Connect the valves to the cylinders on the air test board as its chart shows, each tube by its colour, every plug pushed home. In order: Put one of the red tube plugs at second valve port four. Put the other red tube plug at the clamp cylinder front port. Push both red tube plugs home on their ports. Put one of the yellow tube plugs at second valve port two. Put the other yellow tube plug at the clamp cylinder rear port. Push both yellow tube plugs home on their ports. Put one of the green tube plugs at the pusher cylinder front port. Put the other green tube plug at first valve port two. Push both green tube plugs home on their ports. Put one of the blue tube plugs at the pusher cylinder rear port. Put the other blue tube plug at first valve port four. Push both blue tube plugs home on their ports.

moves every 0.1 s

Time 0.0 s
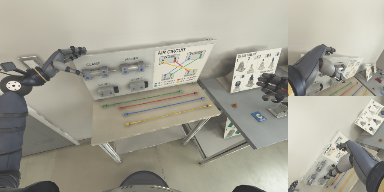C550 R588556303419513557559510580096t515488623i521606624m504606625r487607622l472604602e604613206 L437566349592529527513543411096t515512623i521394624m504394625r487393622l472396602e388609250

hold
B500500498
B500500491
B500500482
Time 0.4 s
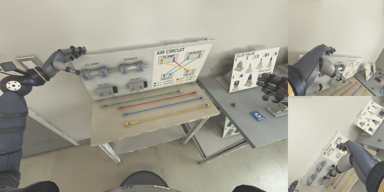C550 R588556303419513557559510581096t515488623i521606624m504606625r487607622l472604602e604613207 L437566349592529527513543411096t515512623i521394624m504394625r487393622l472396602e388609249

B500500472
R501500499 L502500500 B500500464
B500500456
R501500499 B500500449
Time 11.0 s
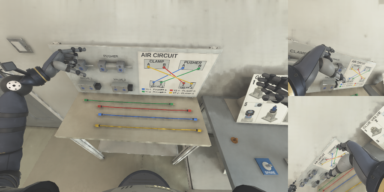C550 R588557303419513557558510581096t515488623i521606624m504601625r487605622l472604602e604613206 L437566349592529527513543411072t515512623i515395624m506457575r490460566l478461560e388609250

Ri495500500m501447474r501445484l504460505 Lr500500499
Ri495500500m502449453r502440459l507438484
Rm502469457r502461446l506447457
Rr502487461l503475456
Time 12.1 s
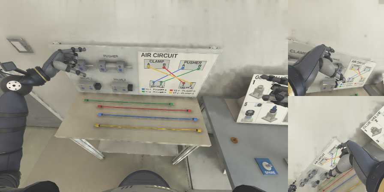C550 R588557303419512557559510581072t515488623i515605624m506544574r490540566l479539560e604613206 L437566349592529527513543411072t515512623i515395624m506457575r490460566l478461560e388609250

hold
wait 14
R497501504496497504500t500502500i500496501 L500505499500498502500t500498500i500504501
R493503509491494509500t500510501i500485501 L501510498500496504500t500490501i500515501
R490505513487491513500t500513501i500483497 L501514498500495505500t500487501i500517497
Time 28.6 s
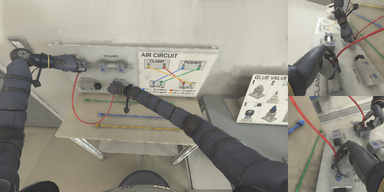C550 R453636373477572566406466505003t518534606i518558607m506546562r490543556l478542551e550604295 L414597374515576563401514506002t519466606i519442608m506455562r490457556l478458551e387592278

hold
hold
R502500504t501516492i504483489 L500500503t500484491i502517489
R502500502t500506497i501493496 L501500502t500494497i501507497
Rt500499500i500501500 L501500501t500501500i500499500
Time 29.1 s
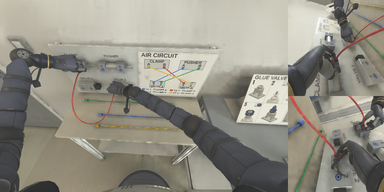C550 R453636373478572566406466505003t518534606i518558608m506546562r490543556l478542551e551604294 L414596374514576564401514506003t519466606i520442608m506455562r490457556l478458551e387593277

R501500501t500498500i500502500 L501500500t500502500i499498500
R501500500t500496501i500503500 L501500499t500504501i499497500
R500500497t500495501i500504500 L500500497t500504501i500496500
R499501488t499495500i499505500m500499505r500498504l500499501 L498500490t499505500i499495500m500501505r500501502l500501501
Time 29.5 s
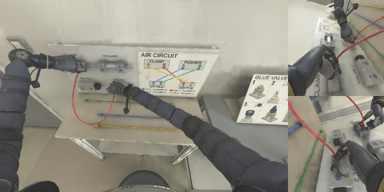C550 R453636371478572566406466506010t519529607i518562608m506546562r490543556l478541551e550605293 L414597372514576563401514506009t519471607i519437608m506455562r490457556l478458551e386593275

R499501479t499498499m500498507l501498505 L497500484m500502507r500502506l501502505
R499500481t499500499m500499508r500497505l501499504 L498499484t499501500m500502508r500501505l500501504
R500500489m500499507r500499505l501499503 L499499490t499499500i499499500m500500506r500501503l500501503
Rr500500504l501498503 L500500496m500499505r500502503l500500502
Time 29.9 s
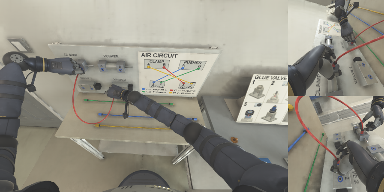C550 R452636365478572566406466505012t517528606i517565608m506544572r490540563l478540555e552610289 L413596367514576564401514505012t518472607i518434608m506457572r490459561l478460555e384594271

Rm500500503r500501503 Lr500502504
R500500500r500500502l501499502
Rr500500502l500500501 Ll500500502
R500499499l500501501 Lr500499501
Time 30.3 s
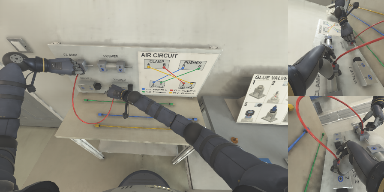C550 R452636365478572566406466506012t517528606i517566608m506544574r490540565l479538558e552610289 L413596367514576564401514505012t518472607i517434608m506456574r490461565l478460557e383594270

Lr500499501
Rt500505500i501495500l500501502 Lt500495500i501505500l501501502
R501500501 L501500501
R501500500i501495500l500500501 Li501505500
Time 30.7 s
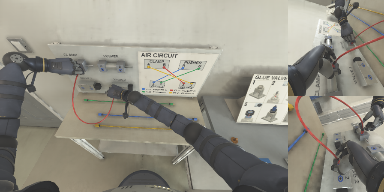C550 R453636365478572566406466506006t517532606i518561608m506544574r490540566l479539560e552610289 L413596367514576563401514505006t518468607i518438608m506456574r490460566l479461560e383594270

Rt500502500i500495500 Lt500498500i500505500
Ri500495500 Li500505500
Rt500502500i500495500 Lt500498500i500505500
Rt500503500i501495500 Lt500497500i501506500
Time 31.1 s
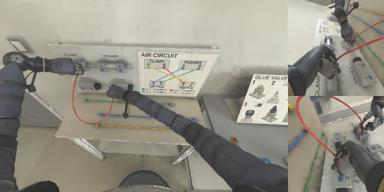C550 R453636365478572566406466506001t517534606i519556608m506544574r490540566l479539560e552610289 L413596367514576564401514505001t518466607i518444608m506456574r490460566l479461560e384594271

Rt500504500i501495500 Lt500497500i501505500
Ri501495499 Lt500497500i501506499
Rt500503500i501495499 Lt500497499i501506498
Rt500504499i500499499 Lt500496499
Rt500502498i500496497 Lt500497498
Rt501512493i502488492m500500498r500500498l500501498 Lt501488493i502512492m500500498r500500498l500499498
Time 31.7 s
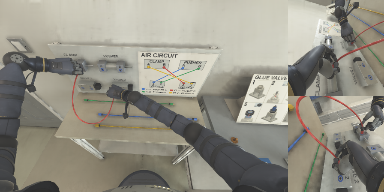C550 R453636365478572566406466506000t517536607i519554609m506544574r490540566l479539560e552610289 L413596367514576564401514505000t518464607i519447609m506456574r490460566l479461560e383594271

Rt502519488i504481486m500500497r500500497l501500497 Lt502480487i504519485m500500497r500500497l500500497
R500500502t503522486i505479484m500500497 L500500502t503478484i505521482m500500497l501500497
R500500504t503521486m500500497r500500497l501501497 L500500504t503478485m500500497r500500497l501500497
R501500507m500500497r500500497l501500497 L501500507i505520483m500500497r500500497
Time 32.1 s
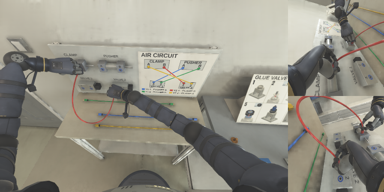C550 R452636366478572566406466505000t518538606i519552607m507544570r490540563l479539557e552609290 L413596368514576563401514506000t518463606i519448608m506456570r490460563l479461556e384594272

R502500510m500500497 L501500511m500500497l500500498
R502501513m500500497r500500497l500500498 L501500514m500500497r500500497l500500498
R502502516m500500497l500500498 L501501516i505520484m500500497l500500498
R502502518m500500497r499501497 L501502518m500500497r500499497l500499498
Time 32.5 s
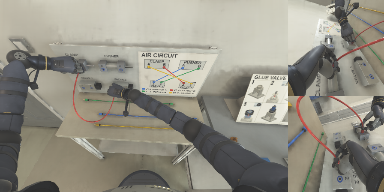C550 R452636369478572566406466505000t518538605i519552607m507544567r491540559l479540553e551608294 L413596372514576563401514506000t518463606i519448607m507456567r491460559l479461554e385593277

R503502519i504481486m500500497l500501498 L501503518m500500497l500499498
R503502517 L500503518
Rt502520488i504481487m500501498r500501498 Lm500499498r499499499l500499499
Rr500501499l500501499 Lr499499499
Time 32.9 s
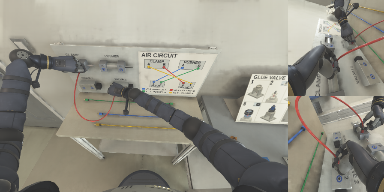C550 R452636371478572566406466505000t519538604i520551606m507545563r490541557l479541552e551606296 L414596373514576563401514506000t518463605i519449607m507455563r490459557l479459552e386593279

Ll500499499
Rr500502499 Lr500499499
R502502513 L499502514
R502501505 L499501506r500498499
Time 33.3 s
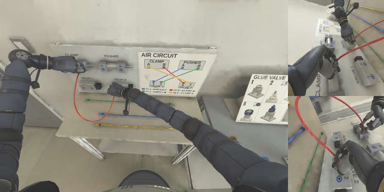C550 R452636370478572566406466506000t518538604i520551606m507545563r490543556l478541551e550607295 L414596372514576564401513506000t518463605i519449607m507455563r490458556l478459551e386593278

R502501498 L499501499
R502501495 L500501495
R501500494 L499500494
R500500495i505480485 L499500496
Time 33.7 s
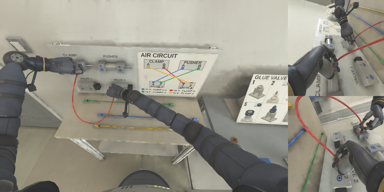C550 R452636366478572566406466506000t518538606i519552608m507545563r490543556l478541551e551609289 L413596368514576564401514505000t518463606i519448608m507455563r490457556l478459551e384594271

Rt503521486 L499500497t502481488i504518487m500500499
R499500496
L499499497t503480487i505519485
Lt503478485i505521483
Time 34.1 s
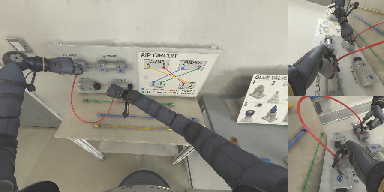C550 R452636365478572566406466506000t518538606i519552608m507545563r490543556l478541551e551609289 L413596367514576563401514505000t518463607i519448608m507455562r490457556l478459551e384594270

Ri505479484
R500500496 Lm500500501
L500499497
Rt503522485 Li505521482
R500499499t503518488i504483487m500500501r500500501l500500501 L500499499t502481487i504518485m500500501r500501501l500500501
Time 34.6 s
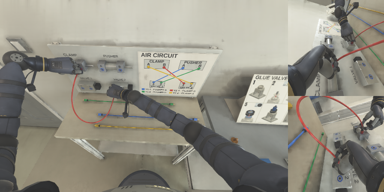C550 R452636365478572566406466506000t518538607i519551608m507545563r490543556l478541551e551609289 L413596368514576563401514505000t518462607i519448609m507455563r490457556l478459551e384594271

R500499502t501506496i501497495m500499505r500498504l501498502 L500499502t501493495i501503494m500501505r500500503l500500503
R500500503t500492499i499513499m500499509r500498508l501498505 L500499503t500509499i499487498m500501509r500502508l501502507
R501500503t500488499i498518500m500499506r500498508l501498507 L501499503t500512500i498483499m500501509r500502508l501502505
R502496500t499484501i497518500l500499506 L501498502t500516502i498483500r500502506l500501503
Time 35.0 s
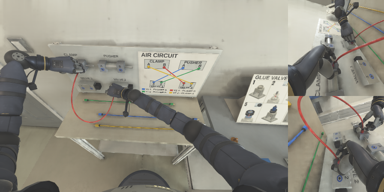C550 R453636367478572566406466506010t518530605i518565607m507544570r490541564l479539557e551608291 L413596369514576563401514505010t518471606i518435607m507456572r490459564l479460557e385593273

R503492496t499490501i498509500m499500504r500499503 L501496501t499509501i498491501m500500503r500501503l500500502
R505487487t500497501i500502500 L500494497t499503500i499498500
R507483478 L499492493i500501501
R514482470500501500500t500501500m500500501 L498490490t500499500l500500501
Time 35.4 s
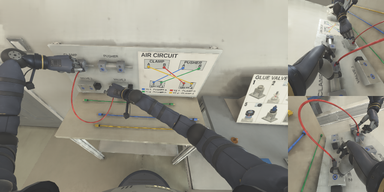C550 R455630360478572566406466506018t517524606i517570607m506544574r490540566l479539559e555611288 L413593368514576563401514506018t517476606i517430608m507456574r490460566l478460558e384593272

R522485466499504499500i500499500 L497488488
R532491468499509498500 L497487486
R540498475499513497500 L496485485
R545504480498516495500 L498484484500499500500l501501501
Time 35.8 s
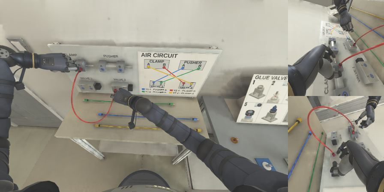C550 R470627348490573567407469520017t517524606i517569607m506543574r490540566l479539559e563620276 L411587362514576564401514505018t517476606i517430608m507456574r490460566l478460559e381591269

R546506484498518495500 L505485483500496501500
R545506486498518495500 L513488486500493502500
R545506486498518495500 L519493491500492502500
R544507487498518495500e511509476 L522497495500491501500
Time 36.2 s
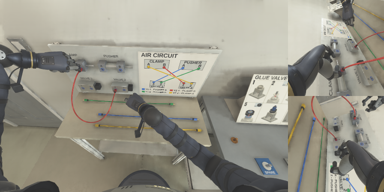C550 R491629341512575565414476544017t517524606i517569607m506543574r490540566l479539559e568626262 L417583357505576565401511495017t517476607i517430608m507456574r490460566l479461560e378591264

R543508488498518495500e511506479 L524499498500490502500
R543507488498518495500 L524500499499490502500
R542506487498518495500 L524500499499491502500
R542507488498518494500 L523500498500491502500
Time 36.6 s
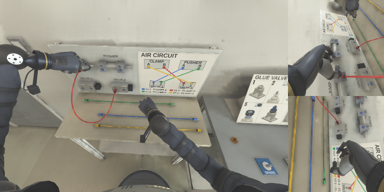C550 R510632335533576556427483566017t517524606i517569607m506543574r490540566l479539559e573629252 L426583356493577564402508480017t517476606i517430608m507456574r490460566l479461560e379592265

R541507488498518494500 L523500498501490502500
R542507488498518495500 L524501499500490502500
R543507488498518495500 L525501500500491502500
R543507488498518495500 L525501500500491502500
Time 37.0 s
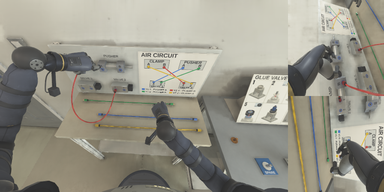C550 R529635329552574543446489583017t517524606i517569607m506543574r490540566l479539559e575630244 L437583356481576562406505466017t517476606i517430608m507456574r490460566l479461560e382593270

R543507488498518495500 L524500499500490502500
R543507489498518494500e508499488 L523500499500490502500
R543507489498518494500e509499490 L523501499500491502500
R545508488498518495500 L523501499500491502500
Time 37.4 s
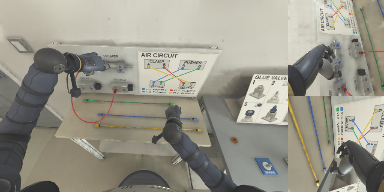C550 R549638323566571525470495595017t517524606i517569607m506543574r490540566l479539559e579630238 L446583355470576558412502453017t517476606i517430608m507456574r490460566l479461560e389594278

R546508487498517495500 L522500499500491502500
R547509488498517495500 L521499499500492502500
R547511488498517495500 L519500499500493502500
R545514489498515496500 L516501500500494502500
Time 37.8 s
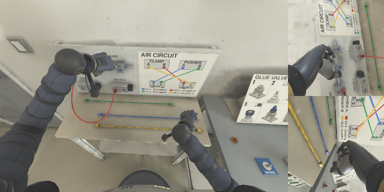C550 R570642317575566505494499600017t517524606i517569607m506543574r490540566l479539559e584628231 L454583354461575554418500442017t517476606i517430608m507456574r490460566l479461560e398595286

R541517490499513497500e514494489 L514501500500494501500
R533521493499509497500 L512500500500495501500
R522523496 L511500499500496501500
R513521498500501499500 L509500499500497501500
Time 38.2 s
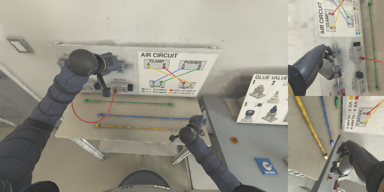C550 R582651314577564496505500600017t517524606i517569607m506543574r490540566l479539559e589626226 L459584354457574551423499437017t517476606i517430608m507456574r490460566l479461560e404595291

R508517499500501500500 L506500500500497501500
R505510500 L504500500
R502504500
L500500500
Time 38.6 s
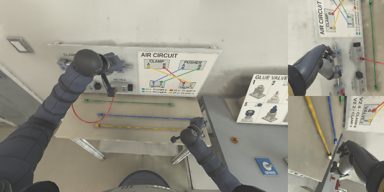C550 R584655314576564496506500600017t517524606i517569607m506543574r490540566l479539559e590626225 L461584354455574550424498435017t517476606i517430608m507456574r490460566l479461560e406595293

hold
R499499500
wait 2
R499499501
hold
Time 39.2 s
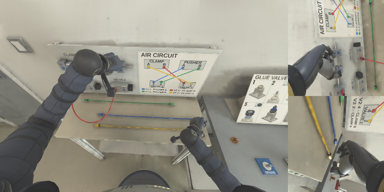C550 R584654314576564496505500600017t517524606i517569607m506543574r490540566l479539559e590626225 L461584354455574551424498435017t517476606i517430608m507456574r490460566l479461560e406595293

hold
R500502500
R500508501
R499514501
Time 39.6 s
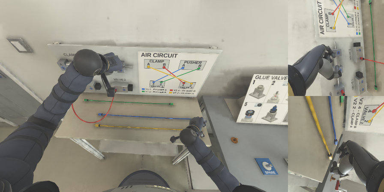C550 R584656314577564496505500600017t517524606i517569607m506543574r490540566l479539559e589626225 L461584354455574551424498435017t517476606i517430608m507456574r490460566l479461560e406595293

R499515501
R500512501
R500507500
hold
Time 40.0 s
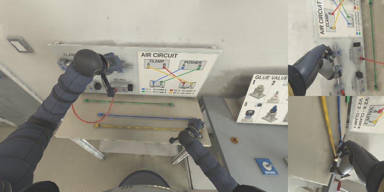C550 R584661315577564496506500600017t517524606i517569607m506543574r490540566l479539559e588626225 L461584354455574551424498435017t517476606i517430608m507456574r490460566l479461560e406595293

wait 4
R501500500
hold
hold
hold
Rt500505500i500495500
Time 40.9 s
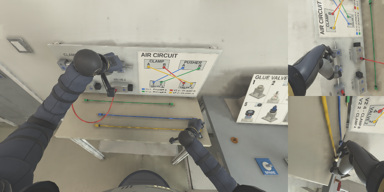C550 R584661315576564496505500600017t517524606i517569607m506543574r490540566l479539559e589626225 L461584354455574551424498435017t517476606i517430608m507456574r490460566l479461560e406595293

hold
hold
Ri501495500
Rt501501500i501495500
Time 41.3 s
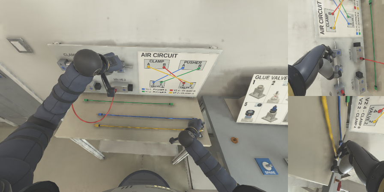C550 R584661315576564496505500600010t517529606i518565608m506543574r490540566l479539559e589626225 L461584354455574551424498435017t517476606i517430608m507456574r490460566l479461560e406595293

Rt501502500
Rt500503500i500495500
Rt500504500i500495500
Rt500501500i500499500
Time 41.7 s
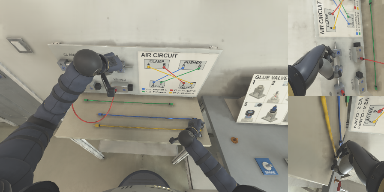C550 R584661315576564496505500600005t517531607i518560608m506543574r490540566l479539559e589626225 L461584354455574551424498435017t517476606i517430608m507456574r490460566l479461560e406595293

Rt501507497i501493496m500500499r500500499l500501499
Rt502515492i503486491m500500497r500500497l501501498
Rt502516491i503485490l501501497
R500499500t501512495i502487494m500500497r500500497 L502500500501499499500
